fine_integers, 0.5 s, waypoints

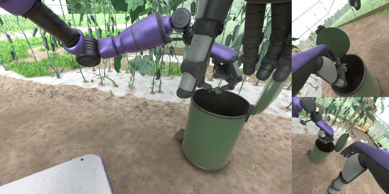R 584 -37 581, 0 0 -100, 100 0 0, 168, tips 26 -19 216, 37 182 218, 7 183 219, -22 184 213, -49 181 180. L 864 156 390, 10 -18 -98, -47 86 -20, 17, tips 29 -51 196, 30 -111 198, 11 -78 113, -17 -74 100, -38 -72 91. Camera 318 -197 688, 41 76 -51, 88 -48 0
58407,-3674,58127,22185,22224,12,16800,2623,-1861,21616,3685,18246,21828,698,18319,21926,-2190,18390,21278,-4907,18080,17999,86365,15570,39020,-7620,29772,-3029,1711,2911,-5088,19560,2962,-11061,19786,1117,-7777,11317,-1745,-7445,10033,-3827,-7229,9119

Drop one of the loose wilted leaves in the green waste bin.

58402,-3669,58114,22187,22222,13,16800,2613,-1849,21619,3689,18233,21832,692,18309,21930,-2195,18378,21282,-4910,18071,18004,86448,15579,38963,-7615,29758,-3059,2258,2898,-4655,19577,2958,-11484,19803,1120,-7781,11310,-1763,-7480,9987,-3760,-7227,9121
